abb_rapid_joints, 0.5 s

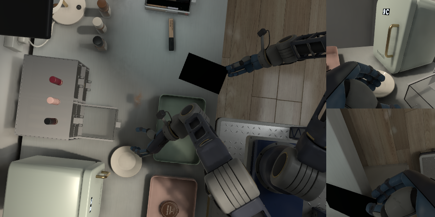R joints 110 66 22 116 41 38 19, 372 -453 1, 91 42 -1, -1 -1 -100, 11, tips 13 27 104, 18 50 106, 3 50 106, -11 51 102. L joints -48 57 7 98 97 -70 41, 664 -173 85, 81 -9 -57, -12 -99 0, 47, tips 13 -9 105, 17 -70 106, 3 -69 105, -10 -69 102. Torso joints 512. Camera 587 -232 1317, 0 -4 -100, -99 -11 0
T_ROB_R: MoveAbsJ [110.1,65.6,22.1,115.8,41.0,37.8,18.9], vmax, fine, tool0;
T_ROB_R: g_MoveTo 10.7;
T_ROB_R: Set_thumb [12.8,26.8,104.5];
T_ROB_R: Set_index [17.6,49.8,105.9];
T_ROB_R: Set_middle [3.4,50.3,105.7];
T_ROB_R: Set_ring [-10.5,50.7,102.0];
T_ROB_L: MoveAbsJ [-48.1,57.1,7.5,98.5,97.4,-70.3,40.7], vmax, fine, tool0;
T_ROB_L: g_MoveTo 47.5;
T_ROB_L: Set_thumb [12.8,-9.2,104.7];
T_ROB_L: Set_index [17.5,-69.7,105.6];
T_ROB_L: Set_middle [3.0,-69.0,105.3];
T_ROB_L: Set_ring [-10.5,-69.3,102.3];
Set_torso [512.1];

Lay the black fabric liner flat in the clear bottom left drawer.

T_ROB_R: MoveAbsJ [109.8,66.0,23.1,116.5,41.9,36.6,18.5], vmax, fine, tool0;
T_ROB_R: g_MoveTo 0.0;
T_ROB_R: Set_thumb [12.9,35.3,104.5];
T_ROB_R: Set_index [17.6,41.5,105.0];
T_ROB_R: Set_middle [3.4,42.3,104.9];
T_ROB_R: Set_ring [-10.5,42.1,102.4];
T_ROB_L: MoveAbsJ [-43.9,43.9,4.3,124.2,88.6,-64.9,53.5], vmax, fine, tool0;
T_ROB_L: g_MoveTo 47.3;
T_ROB_L: Set_thumb [12.6,-9.4,104.7];
T_ROB_L: Set_index [17.2,-70.0,105.6];
T_ROB_L: Set_middle [3.1,-69.1,105.2];
T_ROB_L: Set_ring [-10.5,-68.9,102.3];
